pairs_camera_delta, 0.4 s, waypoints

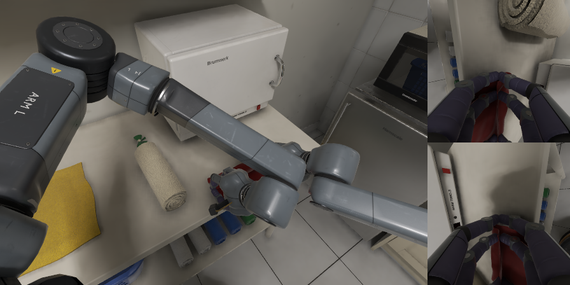R 178 64 736, -35 6 93, 37 93 8, 0, tips 22 -5 176, 22 7 176, -22 10 176, -22 -9 177. L 21 134 672, -35 6 94, -37 -93 -8, 0, tips 22 5 177, 22 -7 178, -22 -8 176, -22 6 177. Head 14 47. Camera 605, 0 -68 -73

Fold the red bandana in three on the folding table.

R: position x=-1 y=-6 z=-4 rotation rx=+0.1 ry=+0.0 rz=+0.0 thumb thumb_x=+0 thumb_y=-4 thumb_z=-2 index index_x=+0 index_y=-1 index_z=-4 middle middle_x=+0 middle_y=-3 middle_z=-4 ring ring_x=+0 ring_y=+2 ring_z=-5 | L: position x=-2 y=-8 z=-4 rotation rx=+0.0 ry=-0.2 rz=+0.2 thumb thumb_x=+0 thumb_y=+3 thumb_z=-3 index index_x=+0 index_y=+2 index_z=-5 middle middle_x=+0 middle_y=+2 middle_z=-4 ring ring_x=+0 ring_y=+0 ring_z=-4
